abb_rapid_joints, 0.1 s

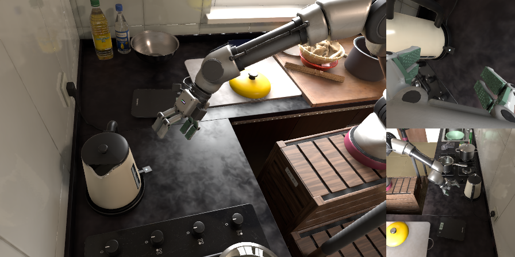R joints -76 38 84 35 31 33, 425 638 158, -17 55 -82, 24 -78 -58, 112. Camera -64 781 763, 61 -27 -75, -30 -95 9
MoveAbsJ [-75.9,38.2,83.8,34.8,31.4,33.2], vmax, fine, tool0;
g_MoveTo 111.8;

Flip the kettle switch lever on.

MoveAbsJ [-75.6,37.2,84.4,34.3,32.1,33.4], vmax, fine, tool0;
